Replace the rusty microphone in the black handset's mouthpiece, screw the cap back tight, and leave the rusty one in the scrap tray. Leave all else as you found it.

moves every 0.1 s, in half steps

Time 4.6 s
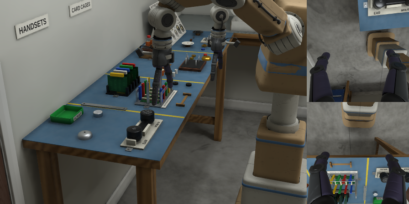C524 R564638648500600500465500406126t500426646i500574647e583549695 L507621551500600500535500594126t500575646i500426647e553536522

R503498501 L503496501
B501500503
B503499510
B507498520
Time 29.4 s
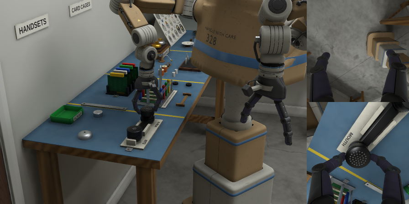C524 R493669626500600500405500468050t500467646i500534646e470566661 L573621486500600500442500582126t500575646i500426647e622535507

R488470508500524500500
R476478511500542500500
R465488516500564500500
R456494518500580500500
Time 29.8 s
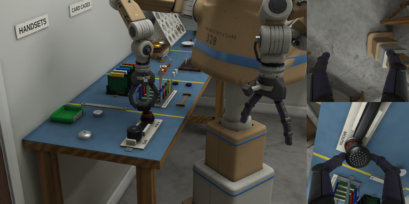C524 R488665627500600500400500496050t500467646i500534646e469563667 L573621486500600500442500582126t500575646i500426647e622535507

R452498520500590500500
R451498518498590501500e495502533
R450498521499592503500e495502533
R452498520501592502500
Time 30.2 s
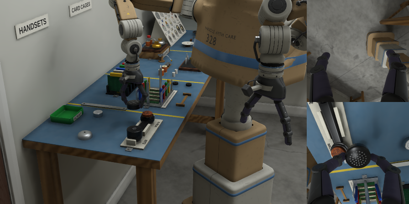C524 R478665631500600500418500558050t500467646i500534646e468564675 L573621486500600500442500582126t500575646i500426647e622535507

R456502518500586500500
R457510517500580500500
R469530514500560500500
R478550510501540502500
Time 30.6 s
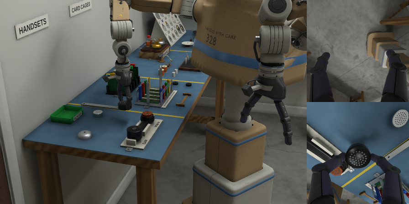C524 R469668634501600500461500592050t500467646i500534646e467568679 L573621486500600500442500582126t500575646i500426647e622535507

R492562506499520503500
R497566503
R501552502
R501534502500500500500t500519495i500471492
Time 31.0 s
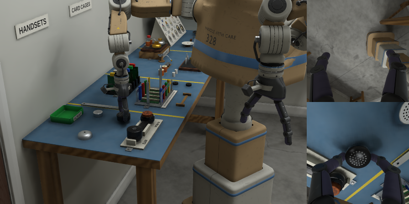C524 R467681634500600500470500595050t500467646i500534646e467577677 L573621486500600500442500582126t500575646i500426647e622535507

R501516502t500507499i500490499
R503504501t500499500i500501500
Rt500497500i500503500
Rt500495500i500504500
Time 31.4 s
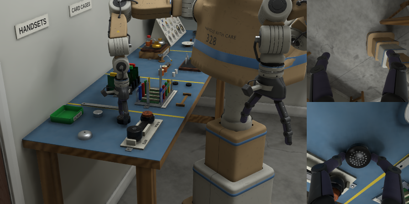C524 R467683634500600500470500595054t500465646i500536647e467579676 L573621486500600500442500582126t500575646i500426647e622535507

Rt500492500i500507500
Ri500505500
Rt500496500
R502490504t500499500
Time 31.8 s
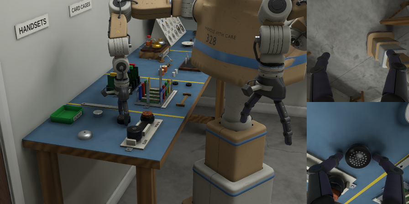C524 R467683634500600500470500595067t500457646i500541647e467579676 L573621486500600500442500582126t500575646i500426647e622535507

R502472504
R503448501500498500500
R508426498500492500500e501448506
R518426496500480500500t500505500i500495500
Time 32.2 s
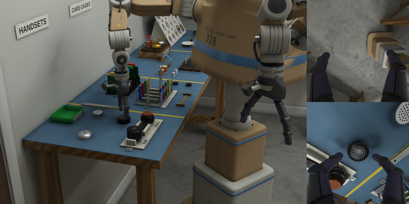C524 R468674634500600500467500595067t500457646i500542647e467572678 L573621487500600500442500582126t500575646i500426647e622535507

R535446490500462500500
R554468484500440500500t500501500i500499500
R571478478500420500500t500506500i500492499
R577486476502412499500t500502500i500498500
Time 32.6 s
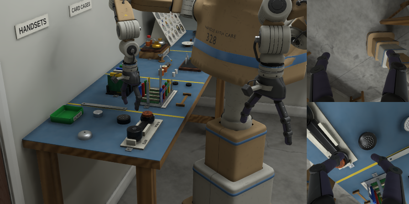C524 R478666631499600500433500574060t500461646i500538647e468566675 L573621487500600500442500582126t500575646i500426647e622535507

R575490476501414497500t500505500i500492499
R566492481499426498500t500499500i500502500e511486453
R547494487499448498500i500502500
R528496494500468500500
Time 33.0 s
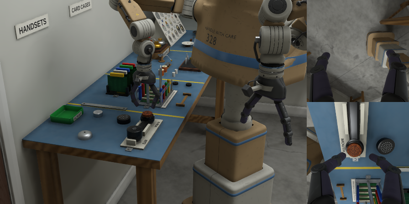C524 R491664626500600500405500531054t500464646i500535646e470564665 L573621486500600500442500582126t500575646i500426647e622535507

hold
hold
R501498502499500498500
hold
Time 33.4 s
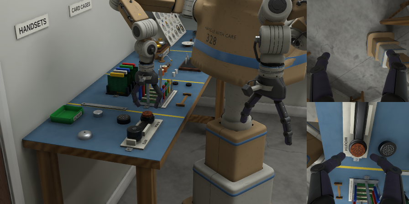C524 R493664626500600500403500525056t500463646i500536646e470563664 L573621486500600500442500582126t500575646i500426647e622535507

R502498504
R502506504
R502522504
R501536502
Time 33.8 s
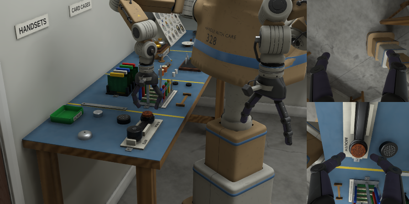C524 R493666626500600500403500525056t500463646i500536646e470565663 L573621486500600500442500582126t500575646i500426647e622535507

R499538503
R499530503t500511500i500489500
R502516504t500512500i500488500
R502504504t500512500i500488500
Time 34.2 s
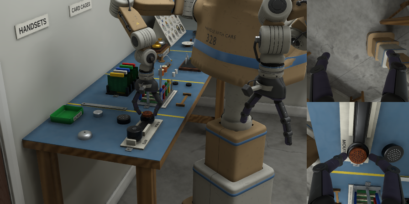C524 R493673626500600500403500525042t500471646i500530647e469570662 L573621486500600500442500582126t500575646i500426647e622535507

R502500504t500501500i500498500
Rt500505499i500491498
Rt500507498i500488497
Rt500509498i500486497
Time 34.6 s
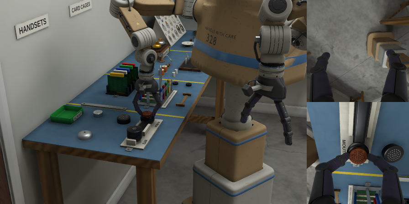C524 R493673626500600500403500525036t500474646i500527646e469570662 L573621486500600500442500582126t500575646i500426647e622535507

R502496504t500509497i500486496
R502488504t500510497i500485496
R502476504t500511497i500484495
R501462502i500482495
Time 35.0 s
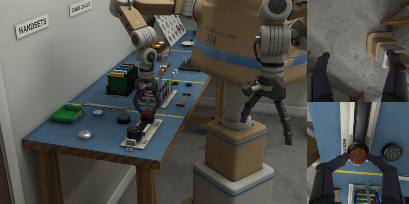C524 R493671626500600500403500525034t500475646i500526646e469569663 L573621486500600500442500582126t500575646i500426647e622535507

R501456502t500512496i500481494
R502462504
R502472504
hold
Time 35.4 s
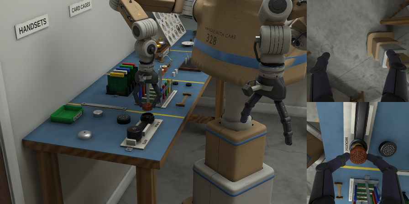C524 R493663626500600500403500525034t500475646i500526646e470563664 L573621486500600500442500582126t500575646i500426647e622535507

hold
hold
hold
R487498506501506502500
R468498508499512503500
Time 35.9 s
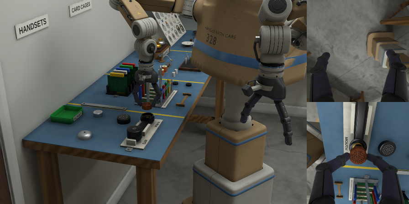C524 R492663626500600500403500526034t500475646i500526646e470563665 L573621486500600500442500582126t500575646i500426647e622535507

R442498513499520503500
R425498519497528503500
R409498522496534506500
R403498523497536508500
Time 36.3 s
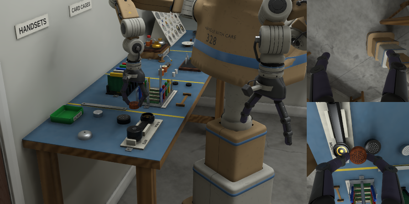C524 R477663629497600499410498544034t500475646i500526646e468564673 L573621486500600500442500582126t500575646i500426647e622535507

R401500524496538506500
R399500524496538506500e498502525
R401498524496536506500
R396498524494538507500
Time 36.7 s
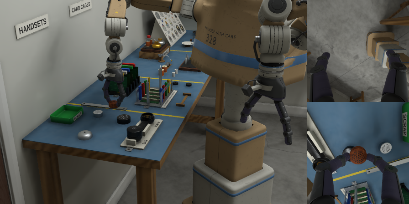C524 R456663633493600498425496566034t500475646i500526646e468564680 L573621486500600500442500582126t500575646i500426647e622535507

R399500524494538507500
R398500523494538507500
R402498521494538507500
R400498522494538507500
